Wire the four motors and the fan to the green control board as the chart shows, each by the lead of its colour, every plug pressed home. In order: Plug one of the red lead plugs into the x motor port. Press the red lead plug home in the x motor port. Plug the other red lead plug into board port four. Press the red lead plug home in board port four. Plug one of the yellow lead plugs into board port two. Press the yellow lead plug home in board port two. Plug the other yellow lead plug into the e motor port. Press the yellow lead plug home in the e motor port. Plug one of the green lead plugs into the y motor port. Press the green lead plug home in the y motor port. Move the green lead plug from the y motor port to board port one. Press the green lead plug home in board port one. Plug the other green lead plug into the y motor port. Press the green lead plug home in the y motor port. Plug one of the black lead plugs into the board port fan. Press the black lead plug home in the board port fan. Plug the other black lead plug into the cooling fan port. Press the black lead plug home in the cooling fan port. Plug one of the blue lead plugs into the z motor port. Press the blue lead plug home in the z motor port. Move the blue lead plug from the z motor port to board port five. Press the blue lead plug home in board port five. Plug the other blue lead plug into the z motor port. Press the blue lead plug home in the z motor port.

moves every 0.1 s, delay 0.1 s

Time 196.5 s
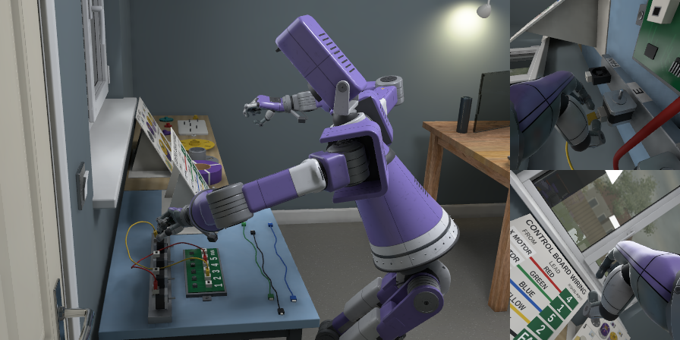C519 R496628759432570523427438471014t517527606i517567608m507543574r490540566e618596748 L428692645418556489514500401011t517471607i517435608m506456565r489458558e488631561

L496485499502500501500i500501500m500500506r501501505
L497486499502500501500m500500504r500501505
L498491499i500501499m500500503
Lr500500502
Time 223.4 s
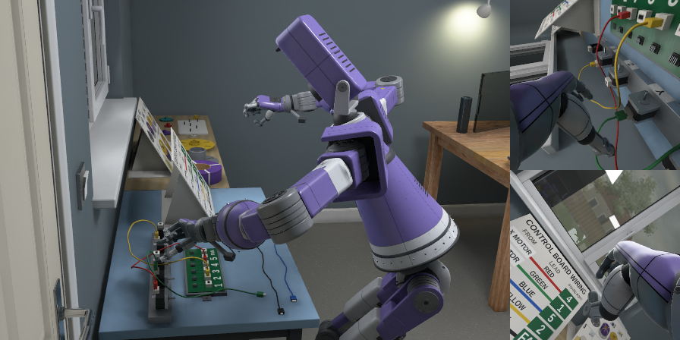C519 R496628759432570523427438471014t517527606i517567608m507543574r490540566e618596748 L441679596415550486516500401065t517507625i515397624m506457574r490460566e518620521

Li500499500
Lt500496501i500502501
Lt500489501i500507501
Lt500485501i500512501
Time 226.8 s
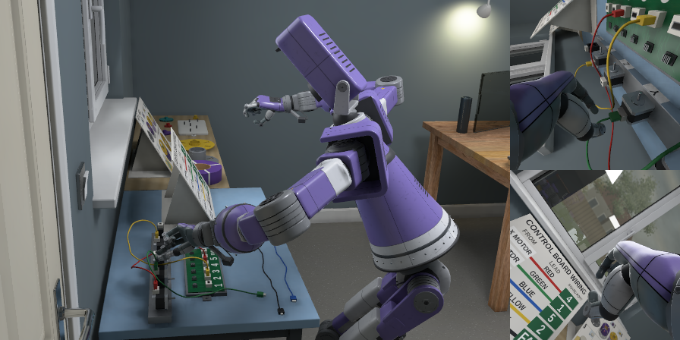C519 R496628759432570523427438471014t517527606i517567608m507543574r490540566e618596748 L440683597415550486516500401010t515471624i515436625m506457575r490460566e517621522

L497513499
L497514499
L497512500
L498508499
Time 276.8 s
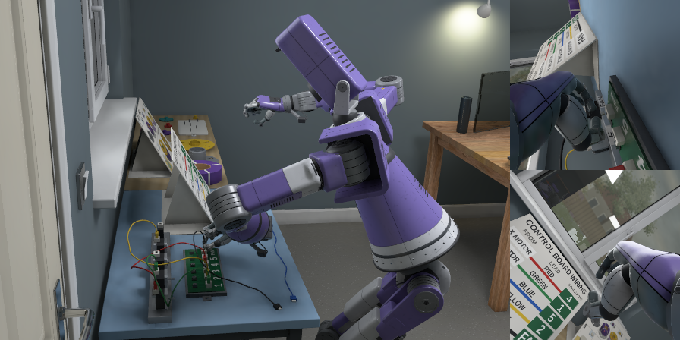C519 R496628759432570523427438471014t517527606i517567608m507543574r490540566e618596748 L463701650413549488518508402005t518467607i519441608m507454562r490457555e487637573

L499500501503496505500
L500501500502496504500
L501503500
L500503500500500501500
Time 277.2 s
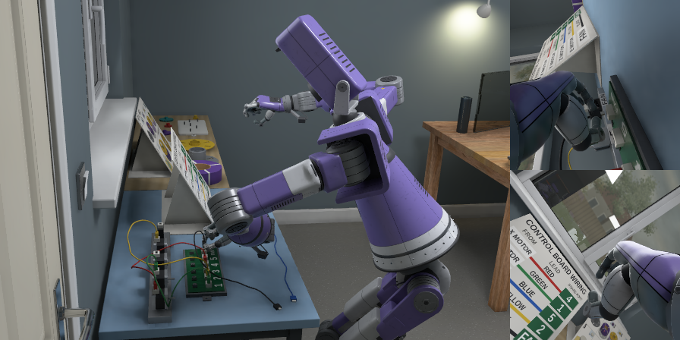C519 R496628759432570523427438471014t517527606i517567608m507543574r490540566e618596748 L462701650412545486522512403005t518467607i519441608m507454562r490457555e488640574

L500503500
hold
L500502500
L500502500
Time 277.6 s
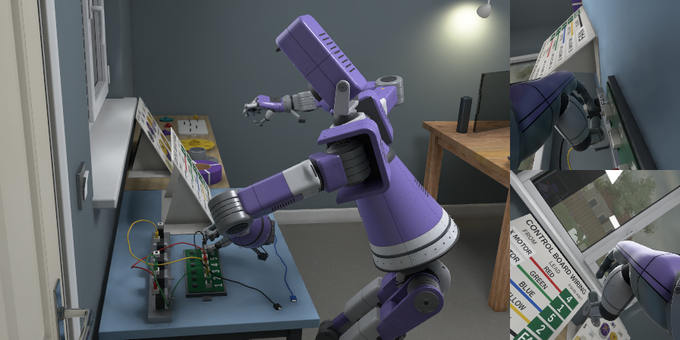C519 R496628759432570523427438471014t517527606i517567608m507543574r490540566e618596748 L463702650411544486522512403005t518467606i519441608m507454562r490457555e488641574

hold
Lt502490495i501512494m500501501r500500501
Lt502488494i502513492
Lt503486493i503515491
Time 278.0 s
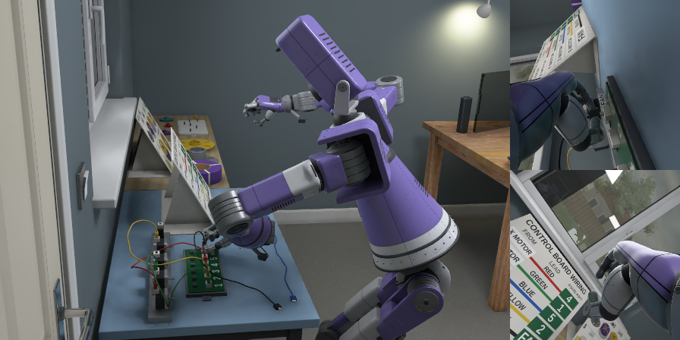C519 R496628759432570523427438471014t517527606i517567608m507543574r490540566e618596748 L463702650412544485522512403005t517467606i518441608m507455562r490457555e488641574

Lt503484492i503516490
Lt502483491i501518489
Lt503481489i504519488
hold
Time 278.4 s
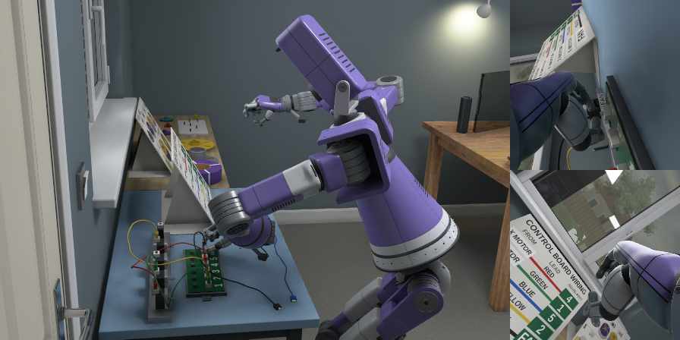C519 R496628759432570523427438471014t517527606i517567608m507543574r490540566e618596748 L463702650412544486522512403005t518467607i518441608m507455563r490457556e488641574

L499501500500501500500
L499503500500503500500
L500504500500503500500e503503493
L500505501e505508494
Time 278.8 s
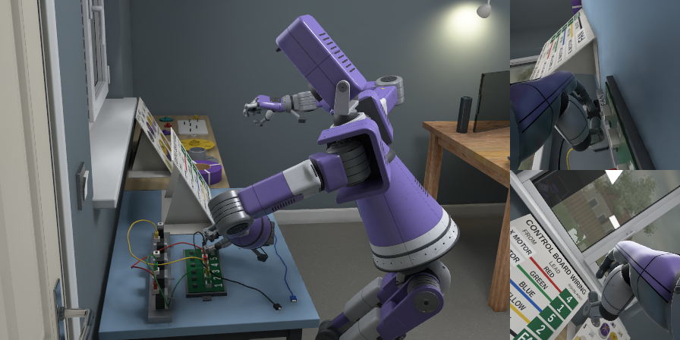C519 R496628759432570523427438471014t517527606i517567608m507543574r490540566e618596748 L463702650411544488519512403005t517467607i518441609m507455563r490457556e488641574

L500506501e504508496
L500507501
L500507501
hold
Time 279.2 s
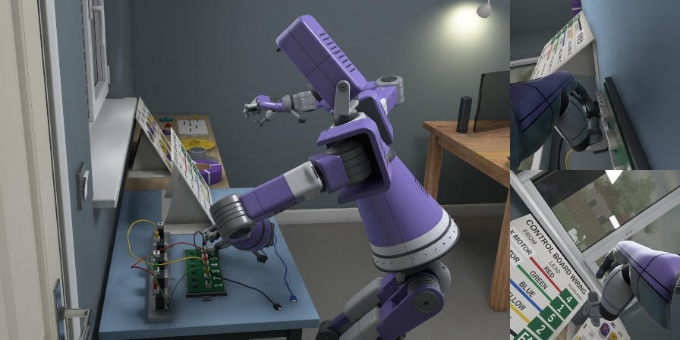C519 R496628759432570523427438471014t517527606i517567608m507543574r490540566e618596748 L463703651411544488519512403005t516467606i518441609m507455563r490457556e489643572

hold
hold
L500502500t504488494i503513492
L500500500t501498499i501502499
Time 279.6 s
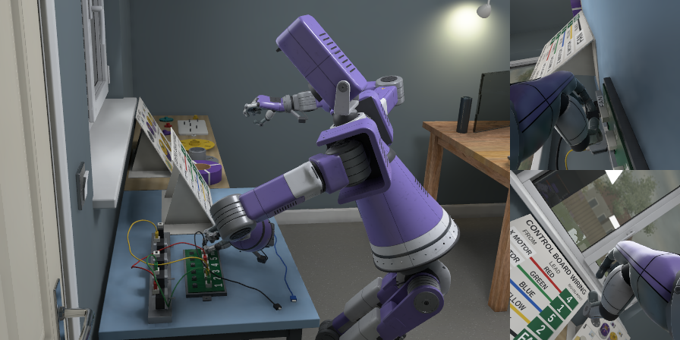C519 R496628759432570523427438471014t517527606i517567608m507543574r490540566e618596748 L463703651411544488519512402004t515467606i518441609m507455563r490457556e489644572

Lt499501500i499499500
Lt499502500i498498500
Lt500503501i499498500
Lt500503501i499497500
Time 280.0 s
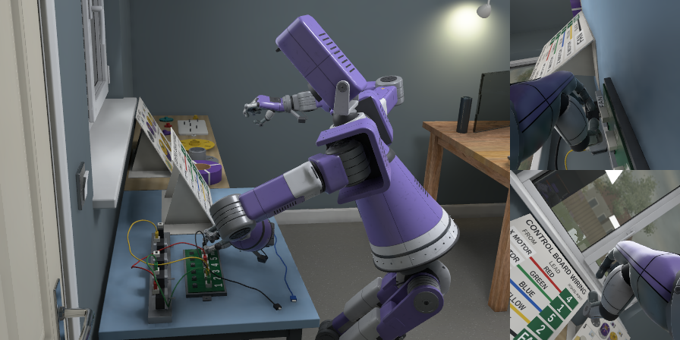C519 R496628759432570523427438471014t517527606i517567608m507543574r490540566e618596748 L463703651411544488519512402006t514468606i518439609m507455563r490457556e489643572

Lt500504500i499496500
L499499500t501502499i499496499m500501504r500502504
L498494500501500500500t502500499i500498499m500501506r500503506
L497489499502500500500m500500506r500503507
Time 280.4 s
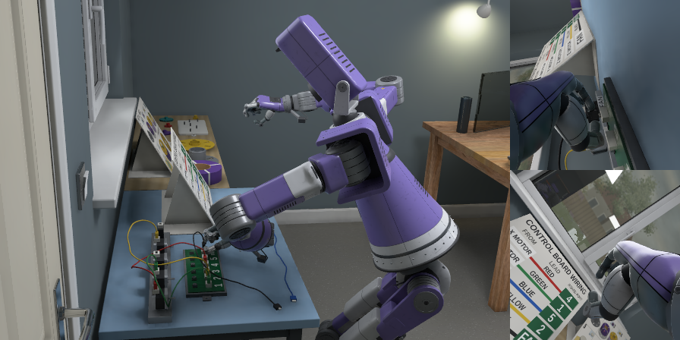C519 R496628759432570523427438471014t517527606i517567608m507543574r490540566e618596748 L463703651411544488519512402012t515472606i517435608m507456565r490458558e489643572

L497486499502500500500t502499500m499500506r500501506
L497487499502500501500m499500505r500500504
L498492499m500501504
Lm500500502r500500501
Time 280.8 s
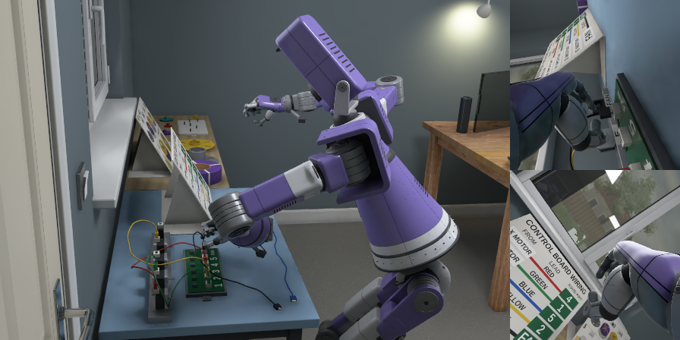C519 R496628759432570523427438471014t517527606i517567608m507543574r490540566e618596748 L461698651411544490519515403011t517471606i517434608m506456572r490460565e489641570

L500500500r500500501
Lm500500501
Lt500498500i500503500
Lt500495500i500505500
L499501501i501505500
Li501506500
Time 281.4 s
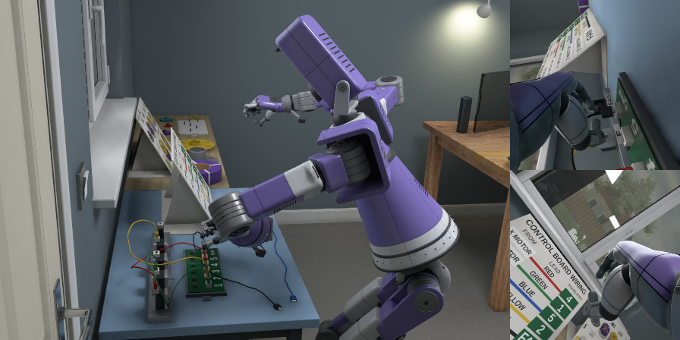C519 R496628759432570523427438471014t517527606i517567608m507543574r490540566e618596748 L461698651411544490519515403008t517469606i518437608m506457574r490460566e489641570

Li501506500
Lt500499500i500506500
Lt500498500i500506499
L501501500t500497500i501505499
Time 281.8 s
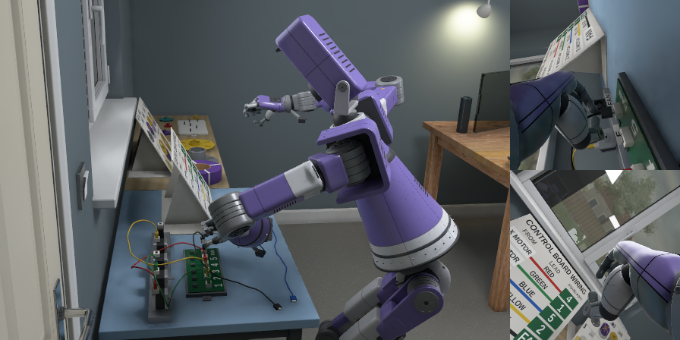C519 R496628759432570523427438471014t517527606i517567608m507543574r490540566e618596748 L461698651411544490519515403000t517466606i519444608m506457574r490460566e489641570

L502502499t500497500
L502503499t500497500i501505499
L502504498t500497500
L501506498t500496500i500505499
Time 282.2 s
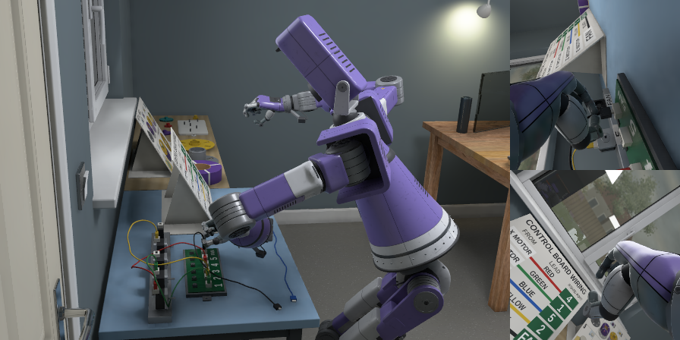C519 R496628759432570523427438471014t517527606i517567608m507543574r490540566e618596748 L462698651411544490519515403000t517463606i519447608m506457574r490460566e489641570

L501507498t501495500i500500499e500501501
L501508499e500501502
L501510499t502498498i501503498e501503502
L502512498t502497497i501507496m500500498r500500498
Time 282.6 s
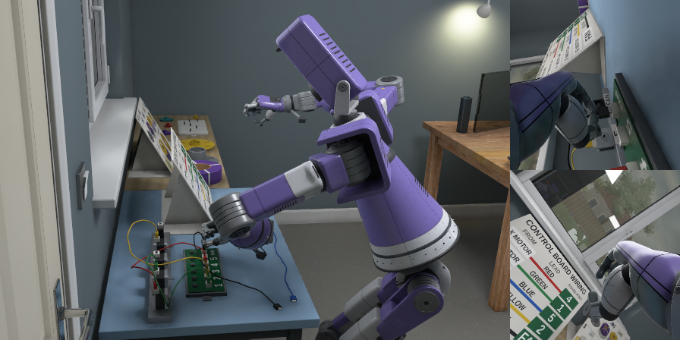C519 R496628759432570523427438471014t517527606i517567608m507543574r490540566e618596748 L462699650411543490519516403000t516460607i519447609m506457574r490460566e489642570

L502513498t503495496i502510495m500500497r500500497
L502510498m500500497
Lt502495497m500500497r500500497
Lm500500497r500500497
